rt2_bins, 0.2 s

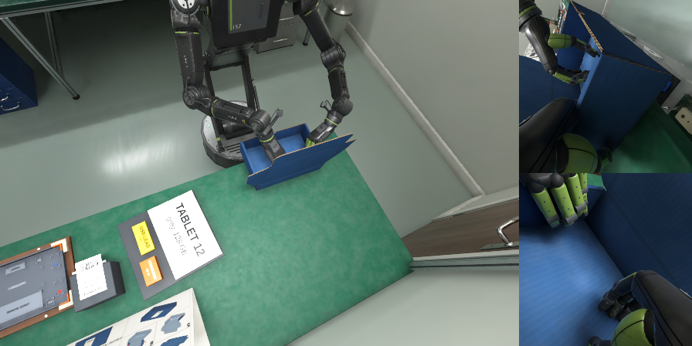R 552 -31 818, -3 -1 -100, 90 44 -4, 32, tips 15 24 125, 21 71 125, 4 70 125, -12 71 122, -28 72 109. L 578 162 823, 50 -2 -87, -1 100 -2, 7, tips 14 -49 121, 21 -70 125, 3 -71 124, -13 -70 122, -27 -86 110. Base. Camera 918 -348 1740, -32 23 -92, 37 92 10

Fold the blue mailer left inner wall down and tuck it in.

0 128 128 129 128 128 128 156 128 128 128 128 127 128 128 128 128 128 128 128 128 128 128 128 128 128 128 128 128 255 127 129 129 128 128 128 128 129 128 128 128 128 128 128 128 128 128 128
